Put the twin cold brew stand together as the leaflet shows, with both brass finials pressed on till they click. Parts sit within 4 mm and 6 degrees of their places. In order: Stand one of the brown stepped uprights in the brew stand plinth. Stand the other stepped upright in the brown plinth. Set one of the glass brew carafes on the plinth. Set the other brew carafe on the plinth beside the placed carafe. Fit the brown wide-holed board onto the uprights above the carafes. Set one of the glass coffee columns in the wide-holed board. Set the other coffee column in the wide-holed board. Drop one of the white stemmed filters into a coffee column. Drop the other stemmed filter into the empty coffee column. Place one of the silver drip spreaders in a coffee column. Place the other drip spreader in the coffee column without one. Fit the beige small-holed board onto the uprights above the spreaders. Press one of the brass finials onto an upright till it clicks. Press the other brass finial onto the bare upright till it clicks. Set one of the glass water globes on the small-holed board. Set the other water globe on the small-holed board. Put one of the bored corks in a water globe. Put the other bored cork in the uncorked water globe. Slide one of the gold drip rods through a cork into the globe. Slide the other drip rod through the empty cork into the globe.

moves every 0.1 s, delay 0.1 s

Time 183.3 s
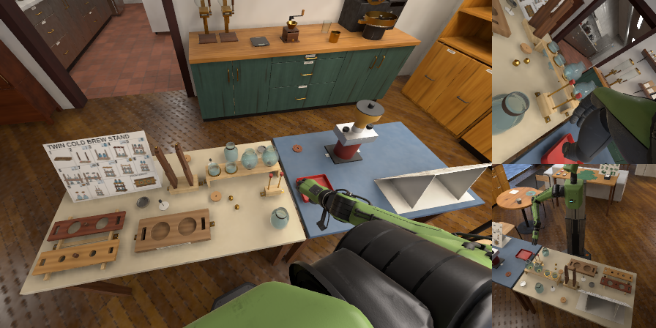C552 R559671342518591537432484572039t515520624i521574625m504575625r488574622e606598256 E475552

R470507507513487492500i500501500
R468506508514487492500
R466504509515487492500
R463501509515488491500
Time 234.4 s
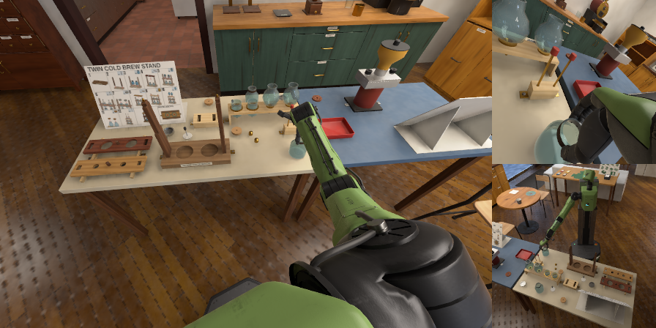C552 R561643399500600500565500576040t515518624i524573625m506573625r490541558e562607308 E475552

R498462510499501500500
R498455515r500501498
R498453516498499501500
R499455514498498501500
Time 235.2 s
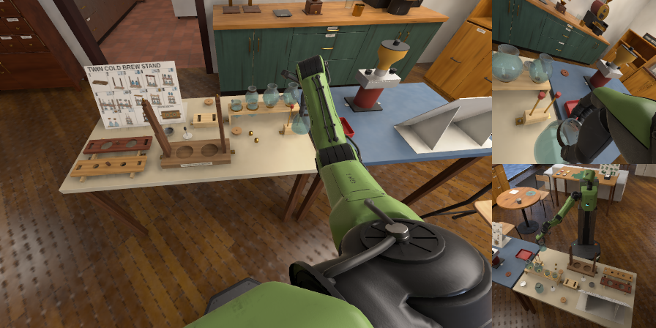C552 R559614407498600496564504577040t515518624i524573625m506573625r490542556e557592322 E475552

R500498500
hold
hold
B502500504
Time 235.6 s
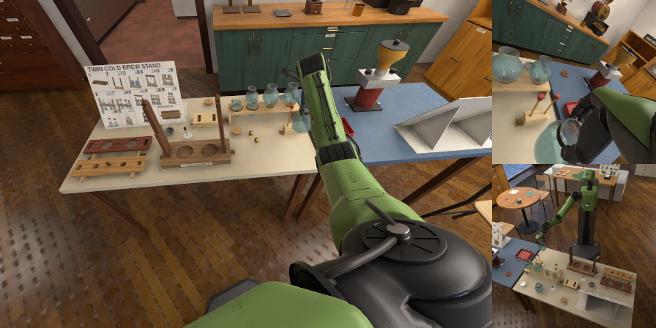C552 R560614407498600496563504578040t515518624i524573625m506573625r490542556e557592322 E475552

B507500516
B515500533
R497500502 B522501550
B527502562
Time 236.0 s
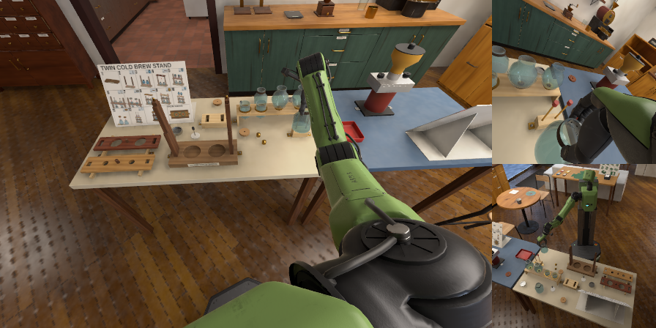C552 R559614408498600497563504578040t515518624i524573625m506573625r490542556e556592322 E475552

R497500501 B530502568
B530502566
R500498498 B528502562
B524501553
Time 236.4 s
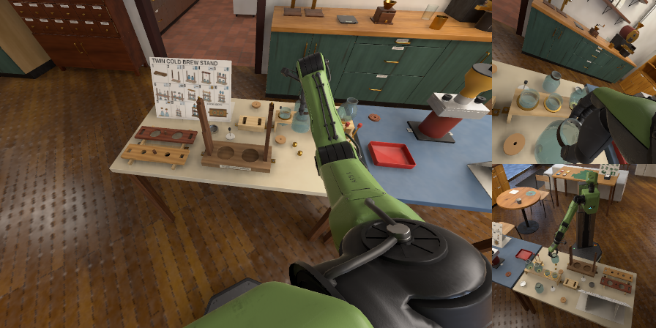C552 R559614407498600496563504578040t515518624i524573625m506573625r490542556e559592319 E475552

B517501539
B510500522
R502498498
R503498498
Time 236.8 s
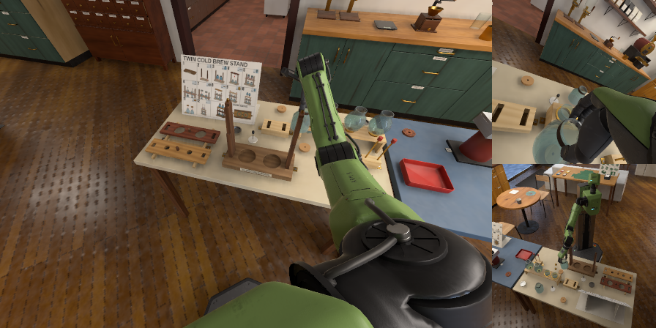C552 R560614407498600496563504578040t515518624i524573625m506573625r490542556e557592322 E475552

hold
hold
hold
hold
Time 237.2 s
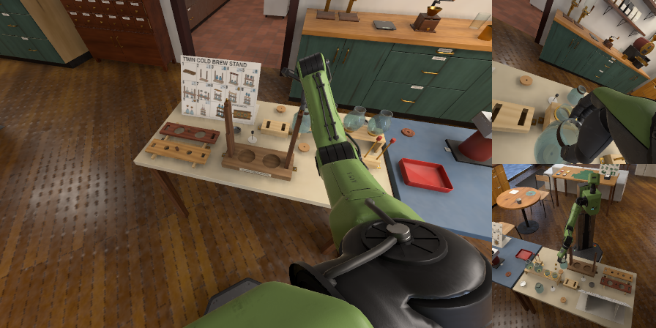C552 R560614407498600496563504578040t515518624i524573625m506573625r490542556e557592321 E475552

hold
R489503498500496500500
R475508497500491499500
R460514495499486499500
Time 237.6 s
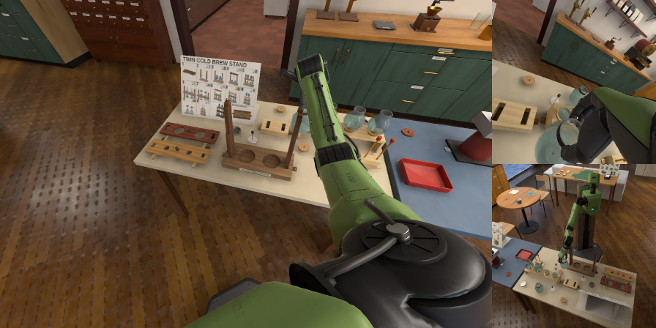C552 R555616407499600496558504581040t515518624i524573625m506573625r490542556e555594321 E475552

R451518493499482499500
R445520489500480499500
R443520486500479500500
R442519484500479500500
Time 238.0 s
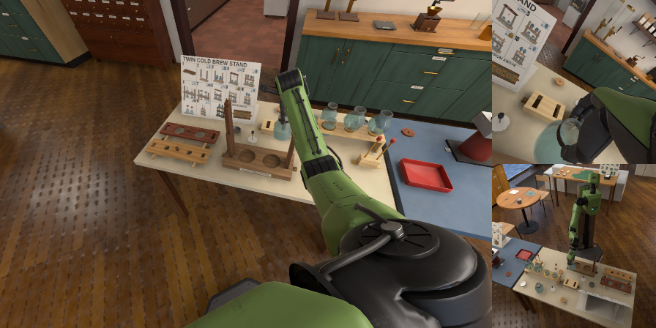C552 R534624402502600496534503594040t515518624i524573625m506573625r490542556e547603316 E475552

R442519481501480501500
R444519478502480501500
R448517478502481501500
R456515480501485502500
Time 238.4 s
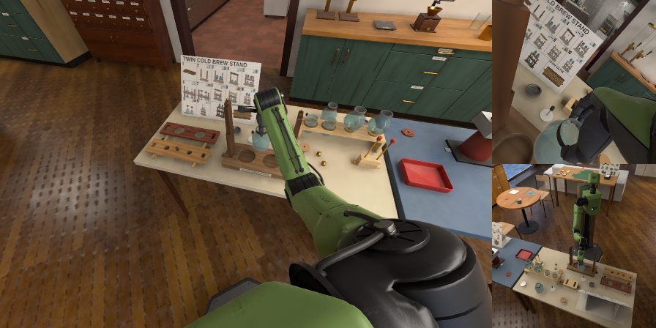C552 R511632394502600499505501600040t515518624i524573625m506573625r490542556e537612308 E475552

R466513484501489502500
R477513489501492501500
R486512492501495501500
R493507496
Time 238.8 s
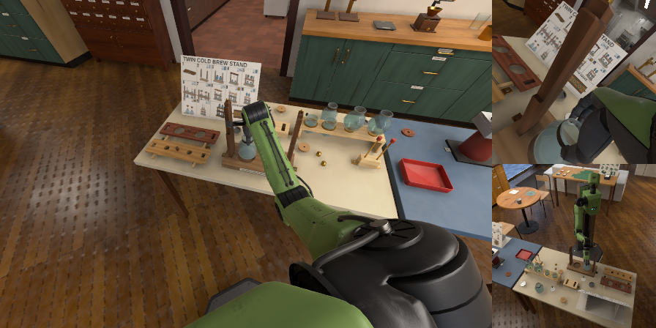C552 R501638389500600500492500600040t515518624i524573625m506573625r490542556e533617303 E475552

R497502498500499500500
hold
hold
hold
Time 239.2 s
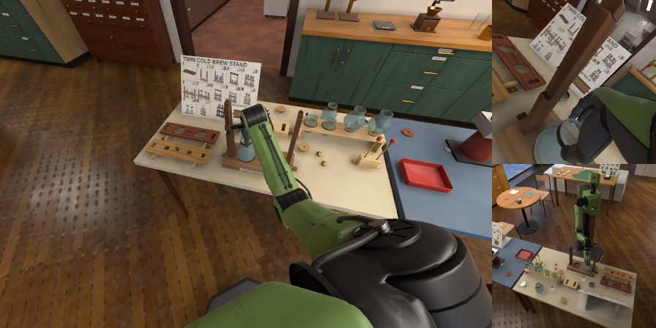C552 R500638388500600500491500600040t515518624i524573625m506573625r490542556e532617302 E475552

hold
hold
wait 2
R500503500500501500500
R501506501499501501500
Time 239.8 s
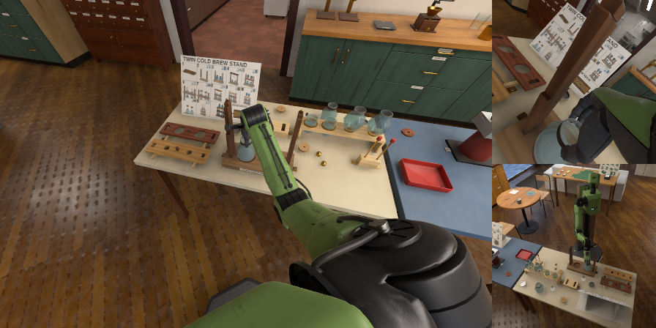C552 R500639389500600500492500600040t515518624i524573625m506573625r490542556e532617302 E475552

R501508501
R501508500500500500500
R500508499
R500508499
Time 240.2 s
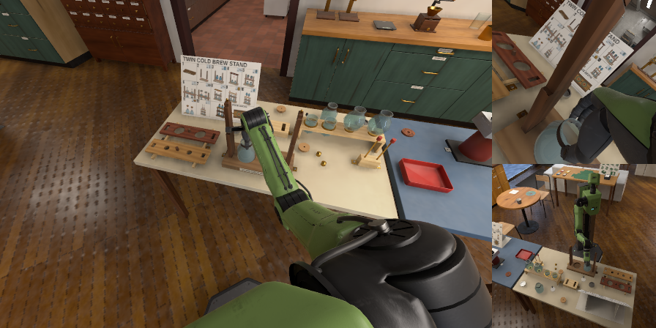C552 R501643389500600499492501600040t515518624i524573625m506573625r490542556e533618301 E475552

R500507500
R500507500
R499504500
hold
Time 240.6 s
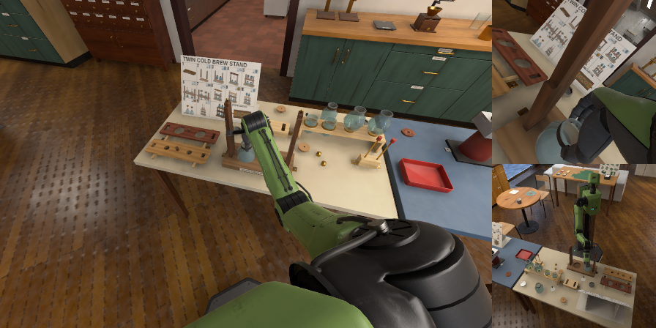C552 R500646389499600499492501600040t515518624i524573625m506573625r490542556e533618301 E475552

Rm499491498r500501500
hold
R500500499t501516497i499492498m499493498
Rt500505499i500497499m500498499
Rt500499500i500501500m501501500r500499500
R500500500t500498500i500502500m501502500
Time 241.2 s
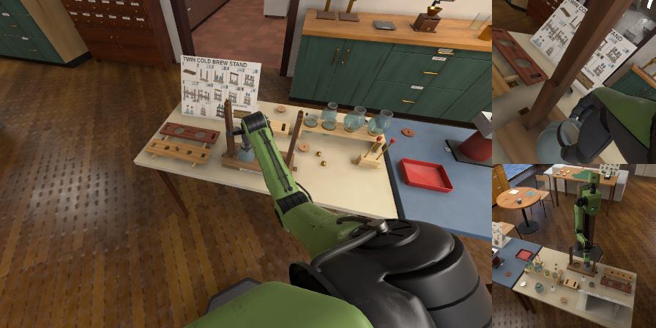C552 R500646389499600499492500600043t515516624i524575625m506574625r490543556e533618300 E475552

Rt500497500i500503500m501503500
Rt500496500i500504500m500504500
Rt500489500i500511500m500512500r500499504
Rt500489500i500512500m500513500r500498506
Rt500492500r500498507
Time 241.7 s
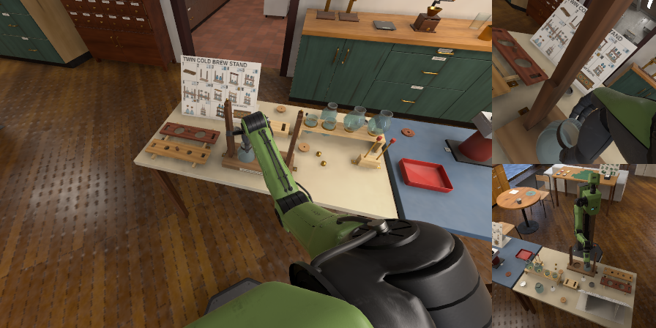C552 R500646389499600499492501600058t515509625i524583625m506583626r490542558e533618301 E475552

Rr500499506
Rr500500504
hold
Rr500500501
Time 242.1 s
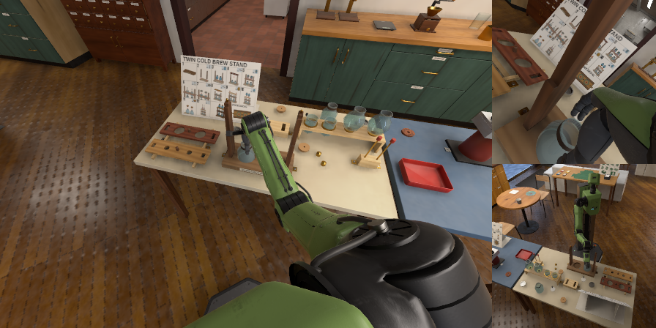C552 R500646389499600499492501600070t515504624i524589625m507589625r490540565e533618301 E475552

Rr500500501
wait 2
R500499500
R500491500
R501482501500501500500
R507474505500502499500
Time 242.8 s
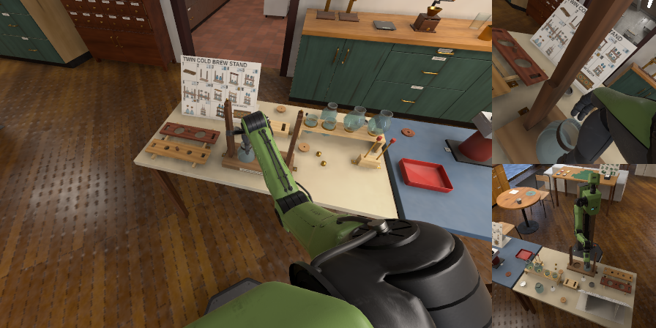C552 R500643389500600499492501600070t515504624i524589625m507589625r490540566e533618302 E475552

R516470509500503497500
R528470515500504495500
R539472519500506493500
R545474520500507493500
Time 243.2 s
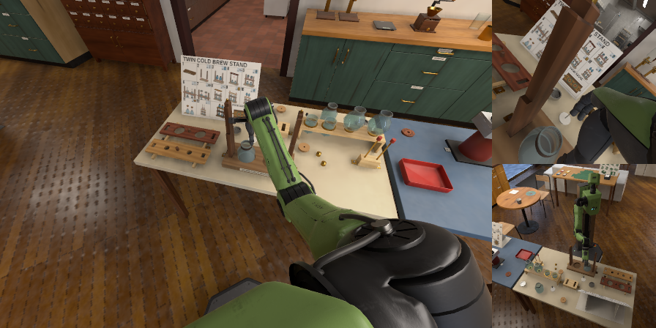C552 R512630395506600500499501600070t515504624i524589625m507589625r490540566e537611309 E475552

R548475519500507493500
R548475518500507493500
R548475515500507494500
R546476512501507494500
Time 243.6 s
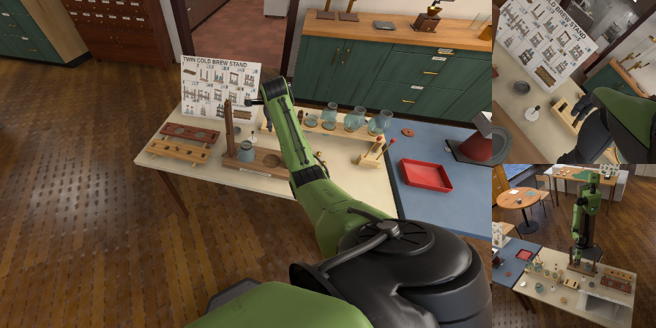C552 R529621402514599498508500600070t515504624i524589625m507589625r490540566e545603316 E475552

R542478509500507495500
R533483506500506497500
R522488504500504498500
R511495501
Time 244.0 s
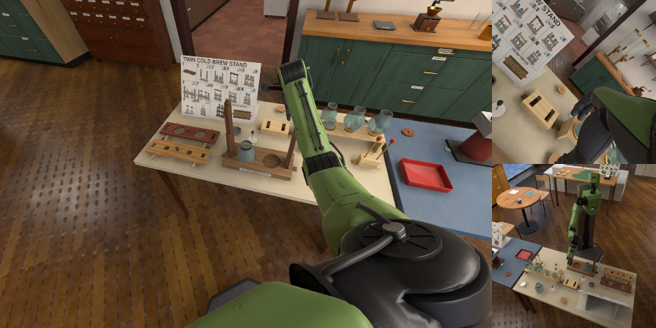C552 R545613405520598497517499598070t515504624i524589625m507589625r490540566e551597320 E475552

R504498500500500499500
hold
hold
hold
B506500494
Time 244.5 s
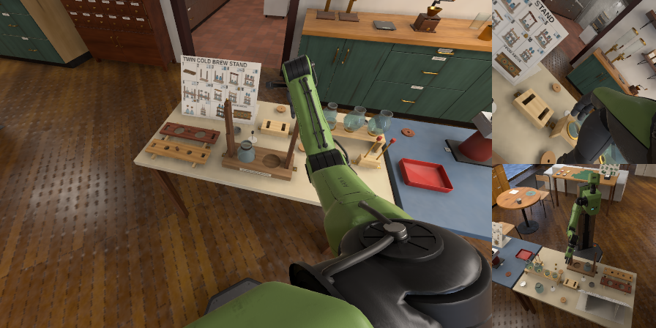C552 R547612406521598497518499598070t515504624i524589625m507589625r490540566e552597320 E475552

B516500484
B528499473
R500502503 B538499465
B548498457
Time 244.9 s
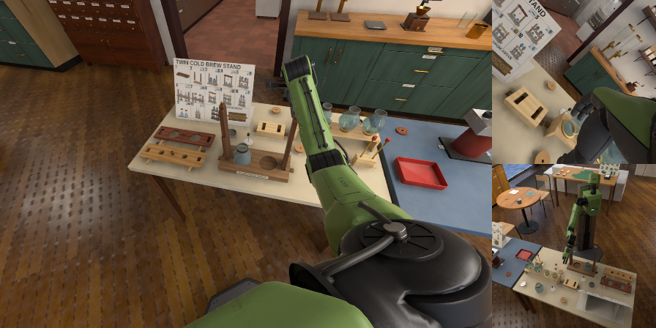C552 R547611406521598497518499598070t515504624i524589625m507589625r490540566e552597322 E475552

B555498448
R501500500 B562497440
B566496436
R501501501500501500500 B568496433
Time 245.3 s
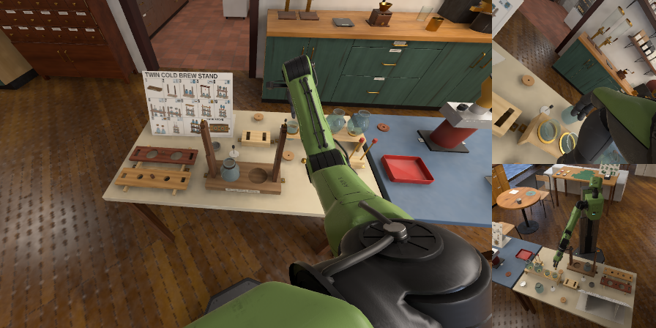C552 R547611406521598497518499598070t515504624i524589625m507589625r490540566e553597322 E475552

B568496433
R501500500500500500500 B566496436
B562496439
B556497445
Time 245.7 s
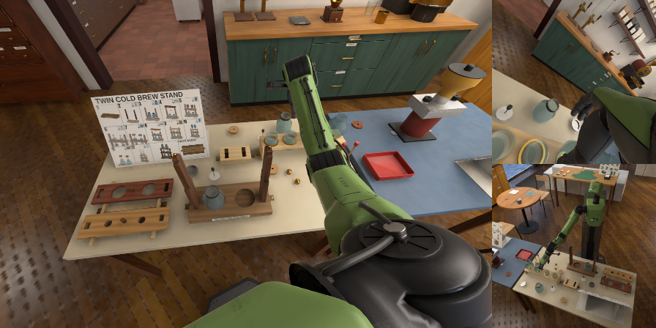C552 R547612405521598497518499598070t515504624i524589625m507589625r490540566e553597321 E475552

R500500499 B548498453
B539498462
B528499472
R500498498 B517499484
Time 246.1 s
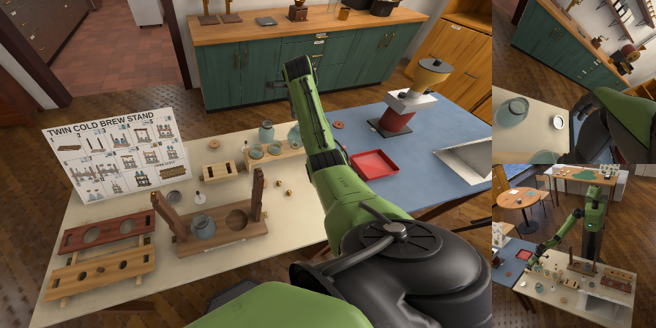C552 R547612405521598497518500598070t515504624i524589625m507589625r490540566e552597320 E475552

R499498498
R499498498
hold
hold
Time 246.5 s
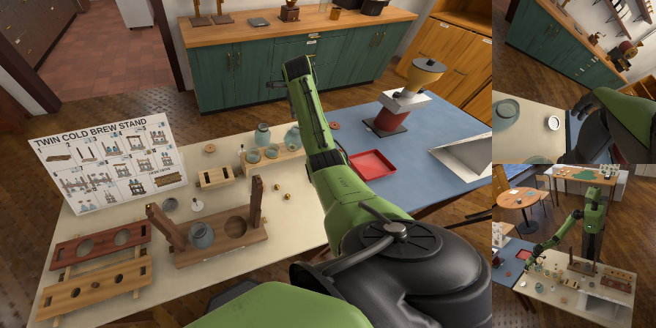C552 R547612406521598497518499598070t515504624i524589625m507589625r490540566e552597320 E475552

hold
hold
hold
hold
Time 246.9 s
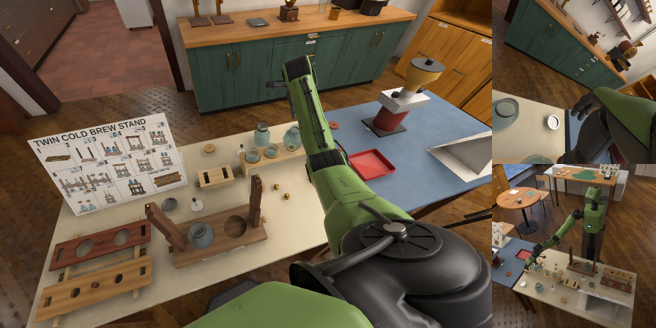C552 R547612405521598497518499598070t515504624i524589625m507589625r490540566e552597320 E475552

hold
hold
R493506505500496500500 B500500500
R485513511499492499500
